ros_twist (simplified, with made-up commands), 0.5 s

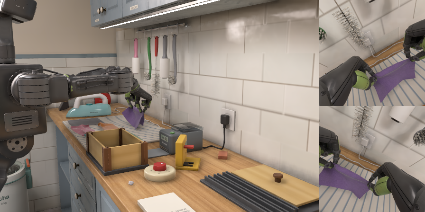R 669 53 113, 6 23 -97, 95 -30 -1, 0, tips 15 41 123, 16 56 124, 7 45 63, -10 43 57, -22 42 51. L 712 187 112, -8 -22 -97, -95 31 0, 0, tips 17 -40 123, 16 -55 124, 6 -45 63, -10 -43 56, -22 -42 51. Base. Camera -303 -1184 406, 65 74 -17, 75 -66 -1

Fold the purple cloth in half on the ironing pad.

right_twist: {linear: {x: -0.009, y: -0.111, z: 0.010}, angular: {x: 0.01, y: 0.01, z: 0.03}}
right_gripper: {position: 0.000}
right_thumb: {thumb_x: 0.000, thumb_y: 0.000, thumb_z: 0.000}
right_index: {index_x: 0.001, index_y: -0.002, index_z: 0.000}
right_middle: {middle_x: 0.000, middle_y: 0.000, middle_z: 0.000}
right_ring: {ring_x: 0.000, ring_y: 0.000, ring_z: 0.000}
right_little: {little_x: 0.000, little_y: 0.000, little_z: 0.000}
left_twist: {linear: {x: -0.011, y: -0.110, z: 0.011}, angular: {x: 0.00, y: 0.00, z: 0.03}}
left_gripper: {position: 0.000}
left_thumb: {thumb_x: 0.000, thumb_y: 0.000, thumb_z: 0.000}
left_index: {index_x: 0.000, index_y: 0.000, index_z: 0.000}
left_middle: {middle_x: 0.000, middle_y: 0.000, middle_z: 0.000}
left_ring: {ring_x: 0.000, ring_y: 0.000, ring_z: 0.000}
left_little: {little_x: 0.000, little_y: 0.000, little_z: 0.000}
cmd_vel: {linear: {x: 0.000, y: 0.000}, angular: {z: 0.000}}
